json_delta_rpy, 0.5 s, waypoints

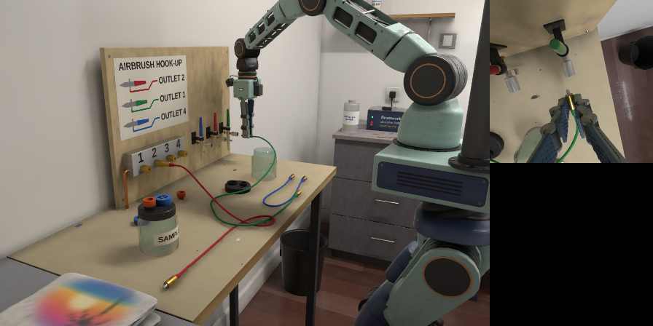R 637 -156 113, 0 0 -100, 14 -99 0, 11. Base. Camera -136 971 407, 55 -79 -29, -82 -57 0

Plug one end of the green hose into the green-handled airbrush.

{"arm": {"position": {"x": 18.0, "y": -7.9, "z": 0.0}, "grip": 0.00}}
